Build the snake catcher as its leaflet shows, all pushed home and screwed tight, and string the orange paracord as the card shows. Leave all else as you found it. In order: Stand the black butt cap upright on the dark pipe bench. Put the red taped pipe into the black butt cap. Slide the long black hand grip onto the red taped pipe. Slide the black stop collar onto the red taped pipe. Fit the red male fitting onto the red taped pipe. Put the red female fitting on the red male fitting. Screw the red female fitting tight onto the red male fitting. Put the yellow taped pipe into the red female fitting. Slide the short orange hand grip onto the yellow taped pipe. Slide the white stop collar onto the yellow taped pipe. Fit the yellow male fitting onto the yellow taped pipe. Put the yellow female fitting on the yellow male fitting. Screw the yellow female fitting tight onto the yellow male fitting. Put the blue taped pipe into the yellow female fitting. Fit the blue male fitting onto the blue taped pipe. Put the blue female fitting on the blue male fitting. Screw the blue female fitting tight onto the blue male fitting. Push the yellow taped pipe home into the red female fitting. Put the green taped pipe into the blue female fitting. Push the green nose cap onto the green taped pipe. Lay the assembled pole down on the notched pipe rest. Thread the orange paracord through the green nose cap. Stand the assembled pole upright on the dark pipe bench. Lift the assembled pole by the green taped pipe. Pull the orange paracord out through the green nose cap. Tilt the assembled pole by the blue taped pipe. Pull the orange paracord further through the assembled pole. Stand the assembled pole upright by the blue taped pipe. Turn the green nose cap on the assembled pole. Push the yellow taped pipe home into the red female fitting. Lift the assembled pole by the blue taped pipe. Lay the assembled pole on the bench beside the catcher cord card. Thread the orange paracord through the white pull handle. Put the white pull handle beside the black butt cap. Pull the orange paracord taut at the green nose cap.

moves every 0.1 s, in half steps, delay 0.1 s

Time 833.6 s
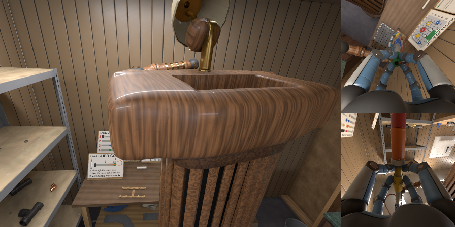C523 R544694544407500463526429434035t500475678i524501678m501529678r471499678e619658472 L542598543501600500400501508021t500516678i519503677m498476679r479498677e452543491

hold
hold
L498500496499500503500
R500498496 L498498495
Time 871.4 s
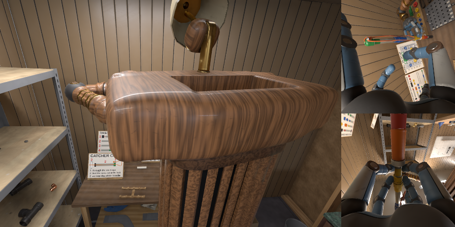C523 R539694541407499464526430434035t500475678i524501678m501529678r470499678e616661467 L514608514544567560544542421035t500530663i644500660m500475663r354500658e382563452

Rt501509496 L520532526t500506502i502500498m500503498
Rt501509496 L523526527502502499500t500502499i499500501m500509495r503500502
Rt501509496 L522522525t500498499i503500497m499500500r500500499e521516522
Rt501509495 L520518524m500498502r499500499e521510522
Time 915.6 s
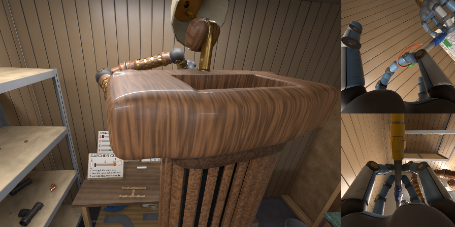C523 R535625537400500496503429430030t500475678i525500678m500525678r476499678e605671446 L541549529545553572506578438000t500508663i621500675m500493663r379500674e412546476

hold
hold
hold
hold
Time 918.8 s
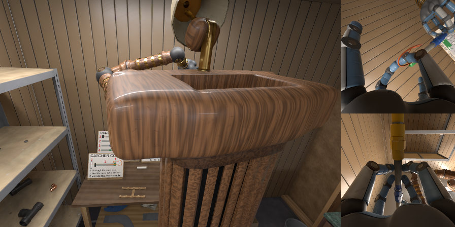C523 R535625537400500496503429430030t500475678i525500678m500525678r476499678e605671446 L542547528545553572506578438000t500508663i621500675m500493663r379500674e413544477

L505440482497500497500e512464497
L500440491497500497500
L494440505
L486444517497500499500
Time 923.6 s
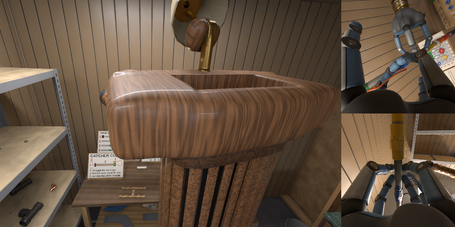C523 R537625551401500513490429430030t500475678i525500679m501525678r476499678e606671447 L542596538539556573527569433000t500508663i621500675m500493663r379500674e413575478

R498496495500500500500t501509495r510507494
Rt501509495
Rt501509496
Rt501509496r510506495
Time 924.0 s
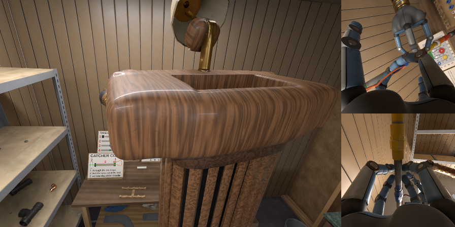C523 R536625551401500514490429430030t500475678i525500679m501525678r476499678e606671447 L542596539539556573528569433000t500508663i621500675m500493663r379500674e413575478

R498498496t501509496
Rt501509495 Lt500497499i503500498m500503498r497500499
Rt501509495 Lt500498499i506500496m500502498r494500497
Rt501509495 Lt500498498i507500496r492500496
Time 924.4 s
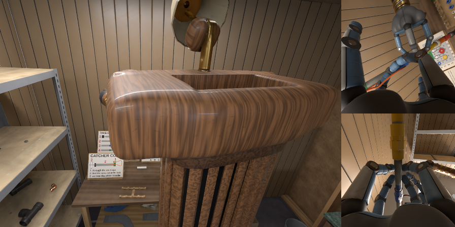C523 R536625551401500514490429430031t500475678i525500679m501525678r476499678e605671447 L542596539539556573528569433000t500508663i622500675m500492663r379500674e413575478

Rt501509496 Li506500496
Rt501509496 Lt500497497i504500497m500504496r495500497
Rt501509496 Li499500500m500505496r501500501
Rt501509496 Li496500503r504500502
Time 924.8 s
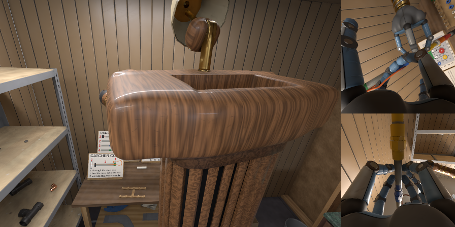C523 R536625551401500514490429430031t500475678i525500679m501525678r476499678e605671447 L542596539539556573528569433000t500508663i629500670m500492663r371500670e413575478

Rt501509496 Lt500496498i495500503m500506497r506500504
Rt501509496 Li495500503r505500503
Rt501509496 Lt500498499i496500502m500503498r504500502
Rt501509496r509507496 Lt500496497i500501500m500505496r501500500
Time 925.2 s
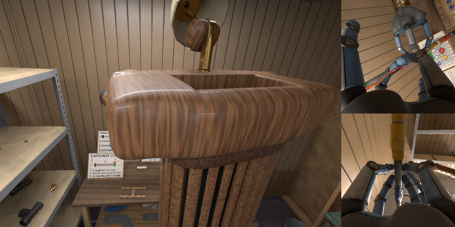C523 R536625551401500514490429430031t500475678i525500679m501525678r476499678e605671447 L542596539539556573528569433000t500507663i624500673m500492663r376500673e413575478

Rt501509496 Li499500500
Rt501509495m493490495 Li499500501r501500500
Rt501509495r510506495 Lt500498499i501500500m500503498r499500499
Rt501509495 Li504500498r496500498
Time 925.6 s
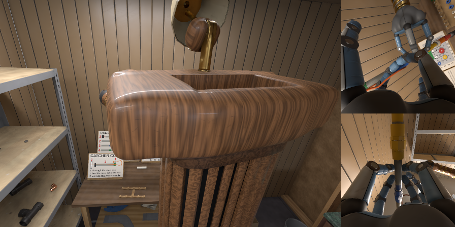C523 R536625551401500514490429430031t500475678i525500679m501525678r476499678e605671447 L542596539539556573528569433000t500507663i623500673m500492663r377500673e413575478

Rt501509496 Lt500499499i506500497r493500497
Rt501509496 Lt500499498i506500496m500503498r493500497
Rt501509496 Lr496500498
Rt501509496 Li503500498m500502498r498500498
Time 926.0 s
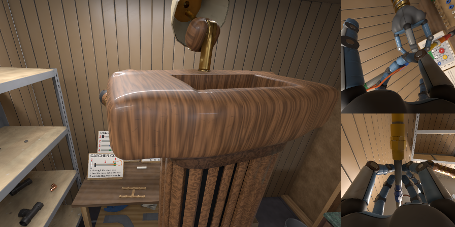C523 R536625551401500514490429430030t500475678i525500679m501525678r476499678e605671447 L542596539539556573528569433000t500508663i628500671m500492663r371500671e413575478

Rt501509496 Lr498500499
Rt501509495 Lm500502498r499500499
Rt501509495i487494494
Rt501509495 Lt500498498m500503497r499500499
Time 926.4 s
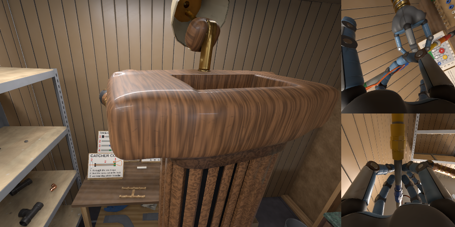C523 R536625551401500514490429430030t500475678i525500679m501525678r476499678e605671447 L542596539539556573528569433000t500508663i631500669m500492663r368500669e413575478

Rt501509496 Lt500497498i497500502m500505497r503500502
Rt501509496 Li494500503m500505497r506500503
Rt501509496 Lt500498499i494500504m500503498r506500504
Rt501509496 Li498500501m500502498r502500501
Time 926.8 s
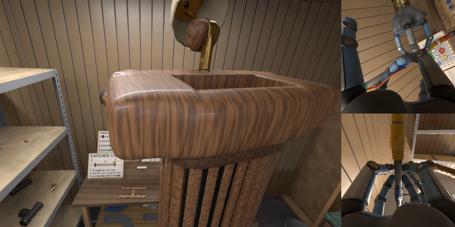C523 R536625551401500514490429430030t500475678i525500679m501525678r476499678e605671447 L542596539539556573528569433000t500508662i629500670m500492662r371500670e413575478

Rt501509496 Lt500499499i502500499r498500499
Rt501509496 Li504500498r496500498
Rt501509495 Li504500498r496500498
Rt501509495 Li503500498r497500498
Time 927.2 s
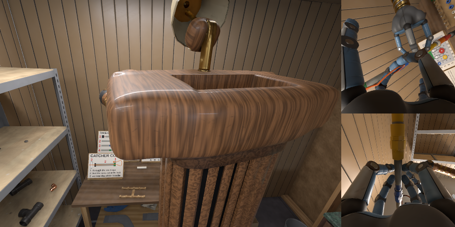C523 R536625551401500514490429430030t500475678i525500679m501525678r476499678e605671447 L542596539539556573528569433000t500508663i628500671m500492662r372500671e413575478

Rt501509495
Rt501509496 Lr499500499
Rt501509496
Rt501509496
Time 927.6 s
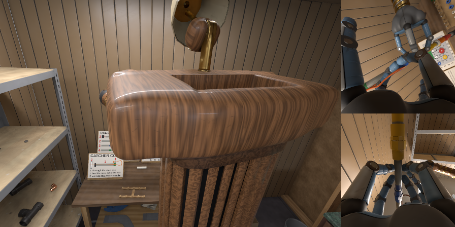C523 R536625551401500514490429430030t500475678i525500679m501525678r476499678e605671447 L542596539539556573528569433000t500508663i631500669m500492662r369500669e413575478

Rt501509496
Rt501509496
Rt501509496
Rt501509495
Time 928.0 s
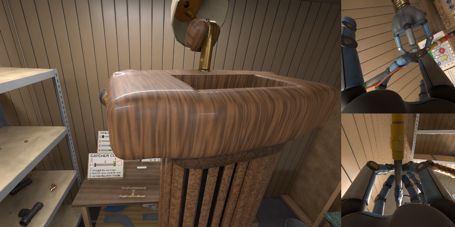C523 R536625551401500514490429430030t500475678i525500679m501525678r476499678e605671447 L542596539539556573528569433000t500508663i631500669m500492662r369500669e413575478

Rt501509495
Rt501509495
Rt501509496
Rt501509496 Lm500502499
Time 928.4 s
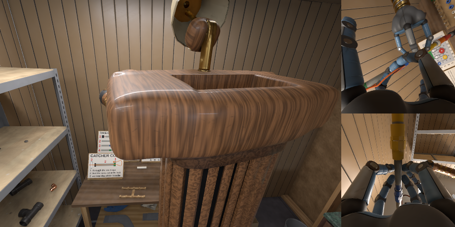C523 R536625551401500514490429430030t500475678i525500679m501525678r476499678e605671447 L542596539539556573528569433000t500508663i631500669m500492662r369500669e413575478

Rt501509496
Rt501509496
Rt501509496 Lm500502498
Rt501509496 Lt500499499
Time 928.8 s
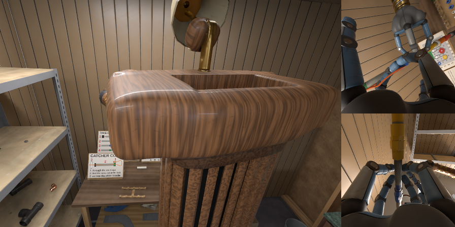C523 R536625551401500514490429430030t500475678i525500679m501525678r476499678e605671447 L542596539539556573528569433000t500508663i631500669m500492662r369500669e413575478

Rt501509495r509506495
R500496496500502500500t501509495 L502498495502496499500
R499496494500504500500t501509495i487494493 L507498497501492497500
R499498494500508500500t501509496r509506496 L516498497498486495500
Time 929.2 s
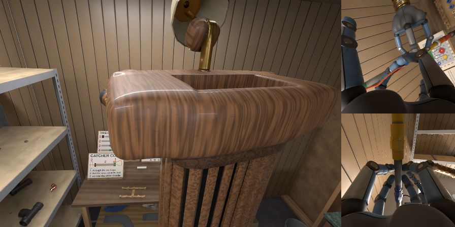C523 R536625551401500514490429430030t500475678i525500679m501525678r476499678e605671446 L542596539538556574529569433000t500508662i631500669m500492662r369500669e413575478

R499498492502514499500t501509496 L524496500497480493500
R497496493502516499500t501509496 L531496501496476491500t500498499m500503498e561504530
R497496493500516500500t501509496 L534496502496476491500t500497498i496500502m500505497r504500502e563502529
R498496495500514500500t501509496 L531494501499478492500i494500503r506500503e562500525
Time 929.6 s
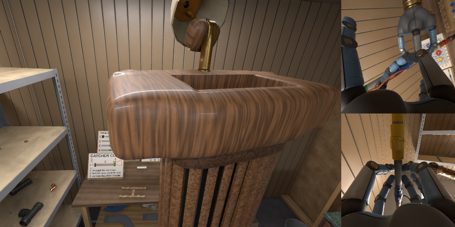C523 R536625550403500523483430431031t500475678i525500678m500525678r476499678e599673441 L547596540531556577541565436000t500508662i631500669m500492662r369500669e424577484

R498496495500512500500t501509496 L528494499499480494500t500497498i493500504r507500504
R497496493500508500500t501509496m493491496 L526494490500486496500i495500503r506500503
R497498493501504502500t501509495 L528492479502492499500i496500503m500505497r504500503
R496498495500502500500t501509495 L533488470501496502500t500496498i497500502r503500502
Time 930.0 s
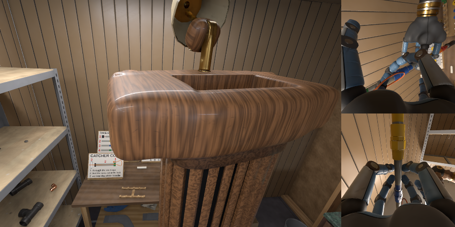C523 R537625550405500532477429433031t500475678i525500678m500525678r476499678e592675437 L554595540523556580553561442000t500508662i624500673m500492662r376500673e436577488

R498496495500502500500t501509495 L541482464502498504500e553478516
Rt501509496 L545476463e557476514
Rt501509496i488493494 L545466464502500504500i499500500e554474513
Rt501509496r510506495 L538454468500502504500r501500500e544468511
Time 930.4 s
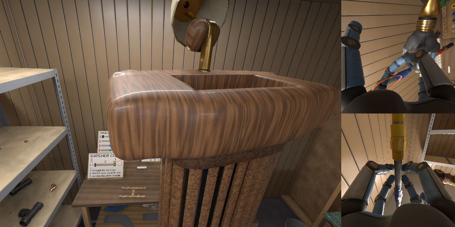C523 R536625550406500534476429433031t500475678i525500678m500525678r476499678e590675436 L562592534520555581553563443000t500507663i622500674m500492662r378500674e448573492

Rt501509495 L529442467501504506500e536456508
R497496493t501509495e504494505 L519430470503506507500e528450505
R495498489t501509496 L512426473504508509500e519452503
R498498490500502500500t501509496 L505434478501508508500e509458500
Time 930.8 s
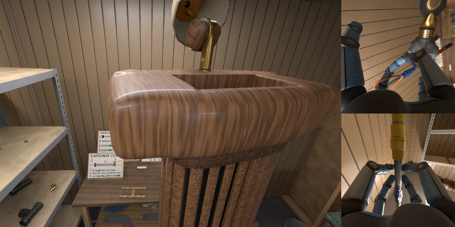C523 R537625550406500533476429433031t500475678i525500678m500525678r476499678e590675435 L570579528520555581549566443000t500507663i621500674m500492662r379500674e457563493

R499496492t501509496 L502446484501506506500e502462499
Rt501509496 L500468489502504504500e504480498
Rt501509496 L499486494
Rt501509496
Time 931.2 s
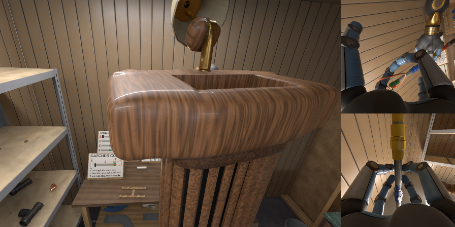C523 R536625549406500534476429434031t500475678i525500678m500525678r476499678e588675434 L571568524521556580543569441000t500507663i621500674m500492662r379500674e459555493

Rt501509495 L497498497500500500500
Rt501509495
Rt501509495 L498498495
Rt501509496
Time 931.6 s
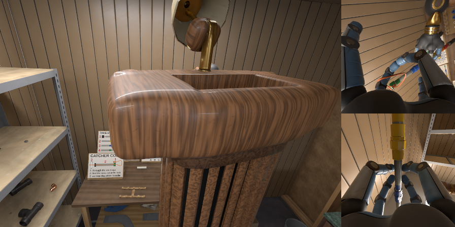C523 R537625549406500534476429434031t500475678i525500678m500525678r476499678e588675434 L571568525521556580542569441000t500507663i621500674m500492662r379500674e459555493

Rt501509496
Rt501509496
Rt501509496
Rt501509495
